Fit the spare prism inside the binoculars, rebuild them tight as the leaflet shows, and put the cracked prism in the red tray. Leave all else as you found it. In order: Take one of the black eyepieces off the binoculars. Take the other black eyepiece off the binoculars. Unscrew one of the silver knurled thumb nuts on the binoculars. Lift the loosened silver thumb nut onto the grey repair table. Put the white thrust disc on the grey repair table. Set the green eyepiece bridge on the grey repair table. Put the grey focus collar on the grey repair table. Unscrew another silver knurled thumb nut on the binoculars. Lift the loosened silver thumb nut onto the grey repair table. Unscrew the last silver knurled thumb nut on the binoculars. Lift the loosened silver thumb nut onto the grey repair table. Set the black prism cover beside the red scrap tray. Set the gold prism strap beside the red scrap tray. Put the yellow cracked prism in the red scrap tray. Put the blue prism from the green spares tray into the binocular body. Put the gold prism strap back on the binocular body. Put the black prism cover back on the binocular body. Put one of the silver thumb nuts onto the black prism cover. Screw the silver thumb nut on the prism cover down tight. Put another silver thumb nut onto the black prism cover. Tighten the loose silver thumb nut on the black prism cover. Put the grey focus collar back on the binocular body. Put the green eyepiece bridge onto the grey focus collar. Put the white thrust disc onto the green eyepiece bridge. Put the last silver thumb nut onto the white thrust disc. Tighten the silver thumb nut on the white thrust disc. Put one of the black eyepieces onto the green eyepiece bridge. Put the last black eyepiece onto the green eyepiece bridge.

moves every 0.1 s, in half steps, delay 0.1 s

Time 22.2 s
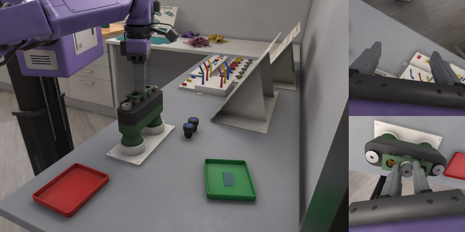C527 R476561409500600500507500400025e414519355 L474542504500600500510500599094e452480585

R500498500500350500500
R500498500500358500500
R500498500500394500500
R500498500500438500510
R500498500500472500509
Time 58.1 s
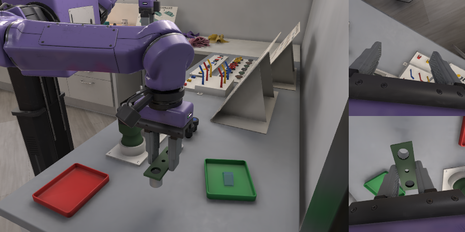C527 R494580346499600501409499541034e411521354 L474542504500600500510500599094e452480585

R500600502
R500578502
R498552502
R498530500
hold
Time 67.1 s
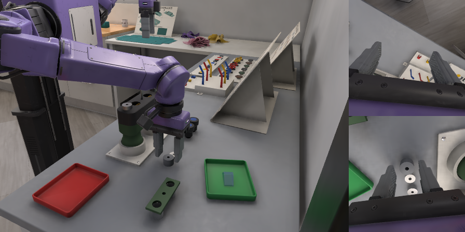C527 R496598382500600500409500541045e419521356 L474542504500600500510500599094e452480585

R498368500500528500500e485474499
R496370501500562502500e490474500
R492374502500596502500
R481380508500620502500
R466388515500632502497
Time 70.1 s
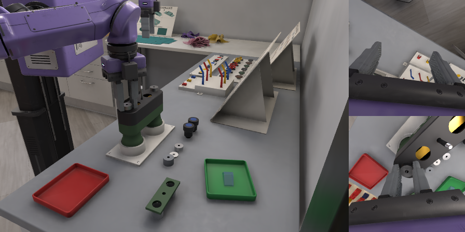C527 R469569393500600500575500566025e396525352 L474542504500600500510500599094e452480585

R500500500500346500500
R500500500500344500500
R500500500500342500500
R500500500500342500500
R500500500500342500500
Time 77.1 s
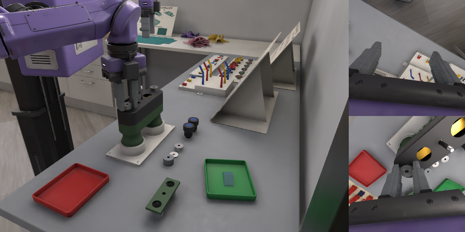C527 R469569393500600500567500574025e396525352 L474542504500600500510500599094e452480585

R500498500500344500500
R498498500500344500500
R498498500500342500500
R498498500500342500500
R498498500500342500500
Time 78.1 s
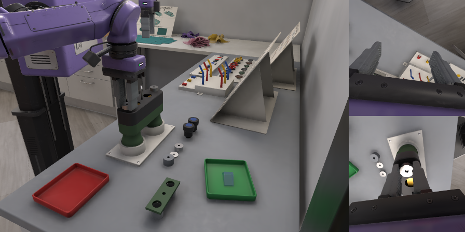C527 R469569393500600500403500525025e396525352 L474542504500600500510500599094e452480585

R500498498500342500500
R500498498500342500500
R500498498500344500500
R500498498500344500500
R500498498500344500500
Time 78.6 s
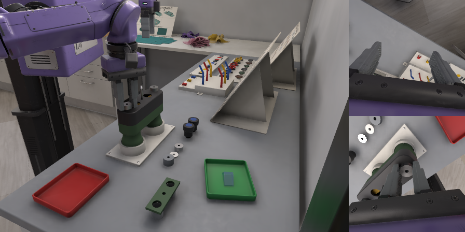C527 R469569393500600500422500438025e396525352 L474542504500600500510500599094e452480585

R500498498500342500500
R502498498500342500500
R502498500500342500500
R502498500500344500500
R500498500500344498500
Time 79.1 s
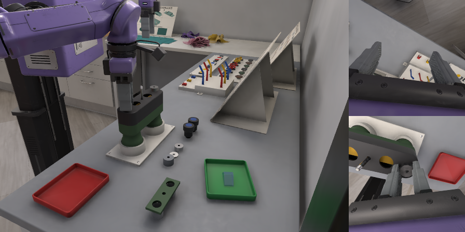C527 R469569393499600500513500401025e396525352 L474542504500600500510500599094e452480585

R500498500500344498500
R500498500500372500500
R500498500500416500510
hold
hold
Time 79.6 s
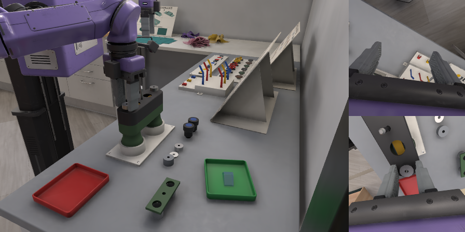C527 R469568393500600500582500443035e396525352 L474542504500600500510500599094e452480585

R500500500500524500500
R500500500500570500500
R500500500500614500500
R500500502500640500500
R500500502500652500500
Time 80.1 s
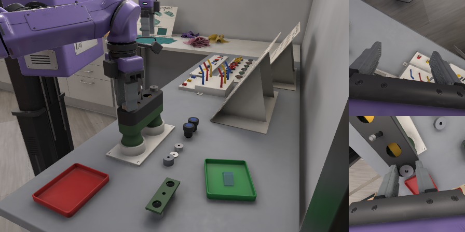C527 R469568393500600500552500415035e396525352 L474542504500600500510500599094e452480585

R500500502500656500500
R500500500500656500500
R500500500500656500500
R500500500500656500500
R500500500498658500500
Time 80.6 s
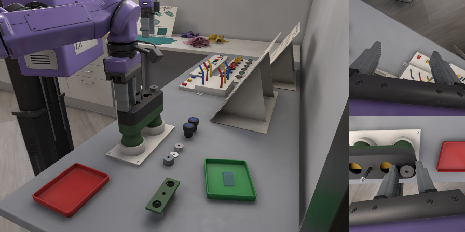C527 R469568393500600500464500407035e396525352 L474542504500600500510500599094e452480585

R500500500498658500500
R500500500498658500500
R500500500500656500500
R500498500500656500500
R500500500500656500500
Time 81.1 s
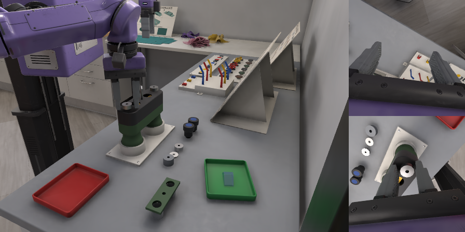C527 R469568393500600500400500493035e396524352 L474542504500600500510500599094e452480585

R500500500500656500500
R500500500500656500500
R498500500500658500500
R498500500500658500500
R498500500500658500500
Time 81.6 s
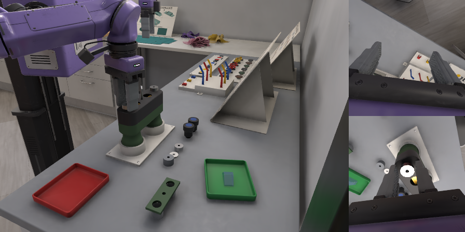C527 R469568393500600500443500582035e396525352 L474542504500600500510500599094e452480585

R500500500500656500500
R500500500500656500500
R500500500500656500500
R500498500500656500500
R500498500500658500500
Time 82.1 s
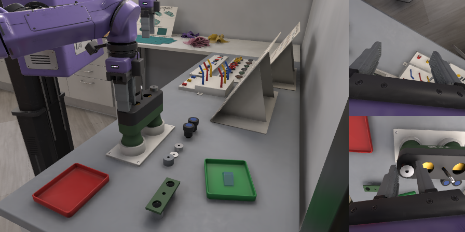C527 R469569393500600500531500595035e396525352 L474542504500600500510500599094e452480585

R500498500500658500500
R500500502500658500500
R500500502500656500500
R500500500500628500500
R500500500500584500500
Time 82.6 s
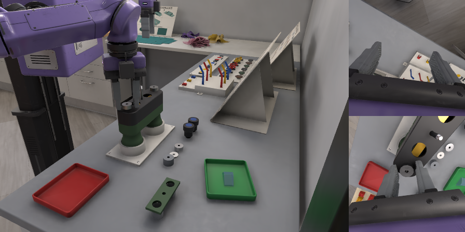C527 R469568393500600500597500523035e397524352 L474542504500600500510500599094e452480585

hold
hold
hold
hold
hold
R500500500500500500486
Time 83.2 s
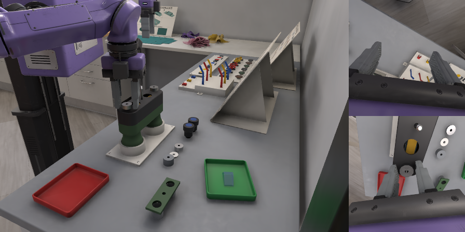C527 R469568393500600500600500496035e397524352 L474542504500600500510500599094e452480585

hold
hold
R500500500
R500500500500490500495
R500500500500450500500
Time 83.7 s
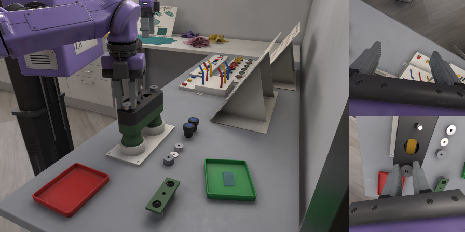C527 R469568393500600500600500497024e397524352 L474542504500600500510500599094e452480585

R500500500500404500500
R500500500500370500500
R500500500500352500500
R500500500500346500500
R500500500500344500500
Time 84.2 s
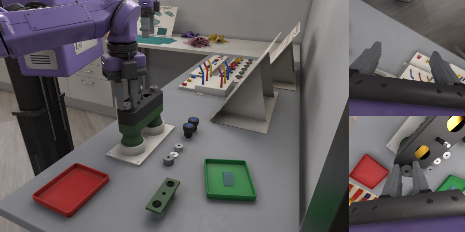C527 R469568393500600500581500559024e397524352 L474542504500600500510500599094e452480585

R500500500500344500500
R500500500500344500500
R500500500500344500500
R500500500500342500500
R500500500500342500500
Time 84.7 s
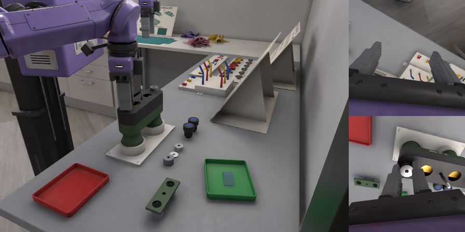C527 R469568393500600500492500600024e396525352 L474542504500600500510500599094e452480585

R500500500500342500500
R500500500500344500500
R500500500500344500500
R500500500500344500500
R500500500500342500500
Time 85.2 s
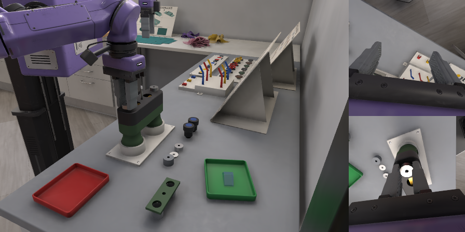C527 R469568393500600500411500545024e396525352 L474542504500600500510500599094e452480585

R500500500500342500500
R500500500500342500500
R500500500500344500500
R500500500500344500500
R500500500500344500500
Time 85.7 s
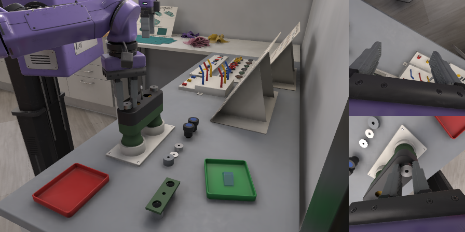C527 R469568393500600500416500446024e396525352 L474542504500600500510500599094e452480585

R500502500500342500500
R500502500500342500500
R500502500500342500500
R500502500500344500500
R500502500500344500500
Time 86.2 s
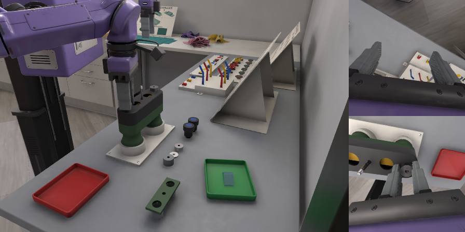C527 R469568393500600500513500401024e396524352 L474542504500600500510500599094e452480585

R500502500500344500500
R500502500500352500500
R500502500500392500500
R500502500500436500511
hold
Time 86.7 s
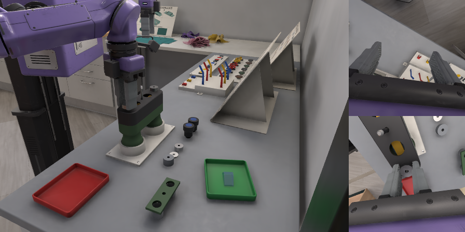C527 R469568393500600500583500444029e396524352 L474542504500600500510500599094e452480585

hold
hold
R500498500500510500500
R500498500500548500500
R500500500500588500500
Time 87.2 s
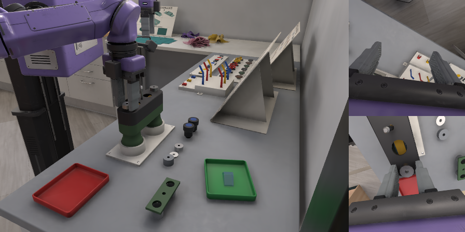C527 R469568393500600500582500443035e396525352 L474542504500600500510500599094e452480585

R500500500500620500500
R500500500500636500500
R500500500500642500500
R500500500500644500500
R500500500500646500500
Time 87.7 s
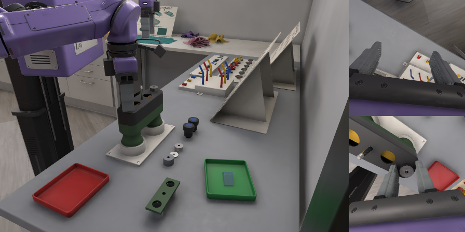C527 R469568393500600500521500402035e396525352 L474542504500600500510500599094e452480585

R500500500500646500500
R500500500500646500500
R500500502500644500500
R500500502500644500500
R500500500500644500500
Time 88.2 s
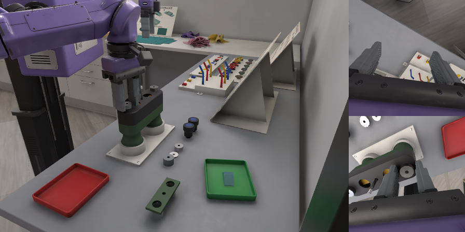C527 R469569393500600500426500433035e396525352 L474542504500600500510500599094e452480585

R500498500500646500500
R500498500500646500500
R500498500500646500500
R498500500500644500500
R498500500500644502500
